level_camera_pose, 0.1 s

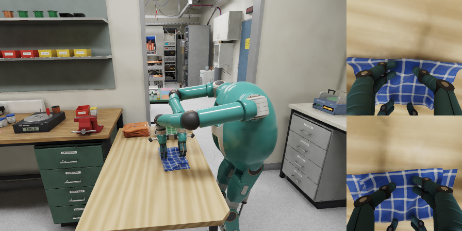R 40 635 1125, -3 100 -3, 21 -3 -98, 34, tips 0 -26 145, 12 25 146, -12 25 147. L -75 635 1106, 4 100 -1, -20 2 98, 34, tips 0 26 146, 12 -25 147, -12 -25 147. Base. Camera 668, -1 32 95, 100 2 0
R510659531497600497521497402034t500500500i500500500m500500500 L481659526504600499480502598034t500500500i500500500m500500500 B500500500

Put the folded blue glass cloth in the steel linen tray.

R510661531497600496521497402034 L481661526504600499480502598034
